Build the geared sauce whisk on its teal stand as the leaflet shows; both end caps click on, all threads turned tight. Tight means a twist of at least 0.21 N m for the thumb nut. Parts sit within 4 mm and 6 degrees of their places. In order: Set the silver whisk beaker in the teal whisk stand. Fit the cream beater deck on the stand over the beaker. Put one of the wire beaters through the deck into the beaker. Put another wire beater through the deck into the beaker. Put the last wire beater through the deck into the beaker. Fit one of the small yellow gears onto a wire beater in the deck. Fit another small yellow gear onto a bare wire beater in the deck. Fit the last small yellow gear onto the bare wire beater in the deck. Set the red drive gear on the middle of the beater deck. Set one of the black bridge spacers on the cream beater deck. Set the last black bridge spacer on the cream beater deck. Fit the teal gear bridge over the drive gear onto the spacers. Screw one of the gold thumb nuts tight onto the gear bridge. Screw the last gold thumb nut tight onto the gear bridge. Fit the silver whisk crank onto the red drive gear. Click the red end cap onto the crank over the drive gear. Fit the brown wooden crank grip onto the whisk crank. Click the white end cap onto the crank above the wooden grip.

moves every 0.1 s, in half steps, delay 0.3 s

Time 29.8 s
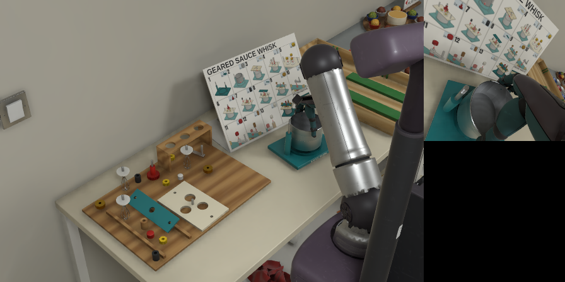C538 R578785633500600500470500595096t515485621i520609622m504607625r488603622l472602603e566677545

R499504502
R499506504501500498500
R499506504
R497506501
R500508500
R501510498
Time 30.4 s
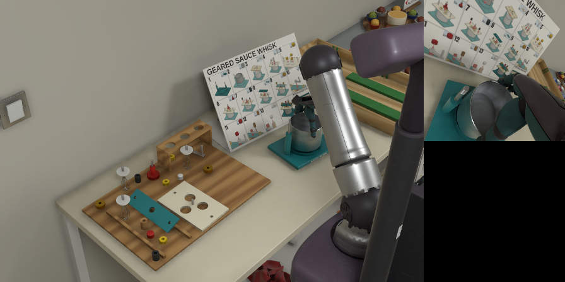C538 R577786634500600500470500595096t515485621i520609622m504607625r488603622l472602603e566678545

R501510498
R501508498
R501508498
hold
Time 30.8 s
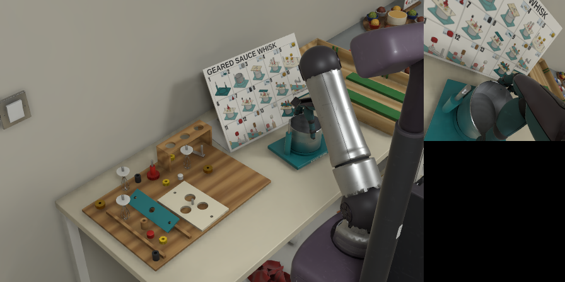C538 R577788634501600500470500595096t515485621i520609622m504607625r488603622l472602603e566679546

hold
hold
Rt499505501i500496501m500496500r501498501
Rt501500500i500499500m500500501r500500501
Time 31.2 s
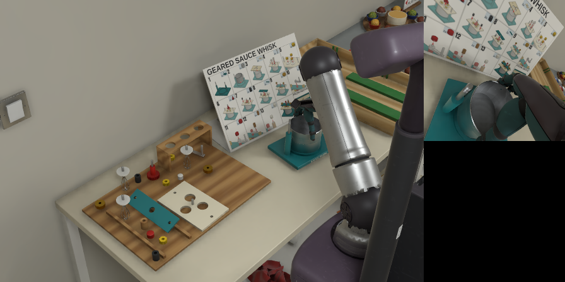C538 R577790634500600501470499595096t515485621i520609622m504607625r488603622l472602603e566679547

R501498498t500498499i500502499m500502499r500502500l500502498
R501494498t500496498i500504498m500504498r500504499l500504497
R501480498t499493496i500508495m500510493r500511494l501509494
R501464498t499492495r500509495l500510493
R501456496t499496497r500509495l500508494
R501458496t500499499r500506497
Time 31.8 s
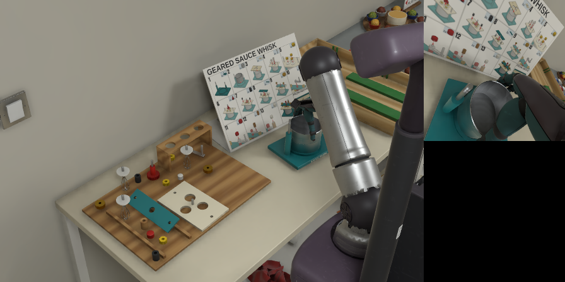C538 R577789634500600500470500595096t515481619i521612620m504611624r487607621l472605601e566679547

R501472498
hold
R501496498
hold
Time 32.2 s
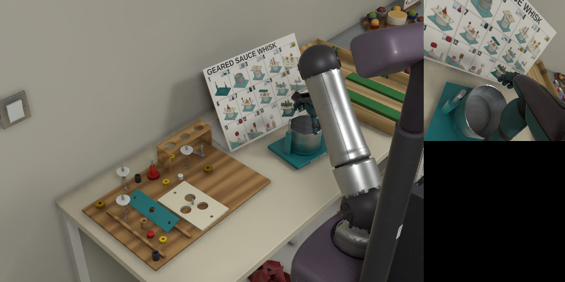C538 R577782634500600501470500595096t515476616i521618617m504619618r487618615l472615594e564676543

hold
Ri500499501m500499500
Rt500502502i498496503m500483503r500492502l500499501
Rt503506504i496492505m501447492r500459502l500482510
Rt501509506i495490506m502433469r501428477l505443507
Rt503509505i497491504m502450456r502438456l507428479
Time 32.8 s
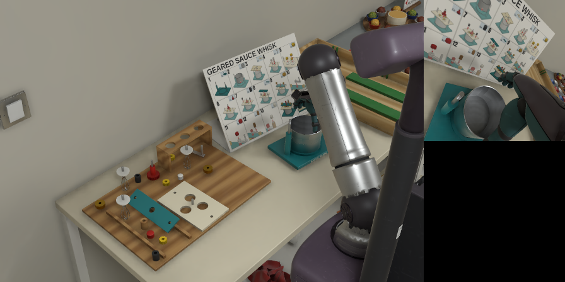C538 R577781634500600500470500595096t515476616i521618617m504617618r487618615l472615594e564676543

Rt499506503m502479470r501467456l505450457
Rr501492474l502482463
Rm500498494r501499493l501498484
Rm500499495r500500498l501500497
